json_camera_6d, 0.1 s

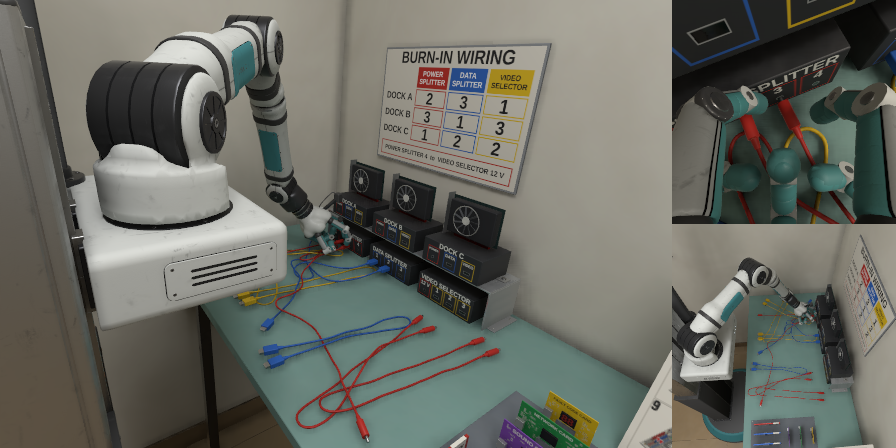R 5 61 1166, 61 64 47, -48 77 -43, 40, tips 0 -36 148, 38 -4 140, 16 22 108, 12 -17 93, -25 -8 108. Base. Camera 1305, 6 -93 -36
{"arm": {"position": [0.005, 0.061, 1.166], "rotation": [0.634, -0.037, -0.773, -0.475, 0.770, -0.426], "gripper": 0.040, "thumb": [0.000, -0.036, 0.148], "index": [0.038, -0.004, 0.140], "middle": [0.016, 0.022, 0.108], "ring": [0.012, -0.017, 0.093], "little": [-0.025, -0.008, 0.108]}, "base": [0.000, 0.000, 0.000]}

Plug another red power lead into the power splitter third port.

{"arm": {"position": [0.003, 0.044, 1.150], "rotation": [0.618, 0.127, -0.776, -0.610, 0.701, -0.371], "gripper": 0.061, "thumb": [0.000, -0.068, 0.151], "index": [0.037, -0.004, 0.140], "middle": [0.016, 0.022, 0.108], "ring": [0.012, -0.017, 0.093], "little": [-0.026, -0.009, 0.109]}, "base": [0.000, 0.000, 0.000]}
